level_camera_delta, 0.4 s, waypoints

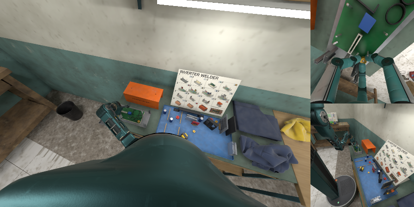R -285 724 358, -11 99 10, -25 7 -97, 13, tips 0 -13 151, 15 9 152, -13 7 152. Base. Camera 764, 0 84 54, 100 0 0

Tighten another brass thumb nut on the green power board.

R499500500501504500504t500498500i502501500m498501500 B500500500
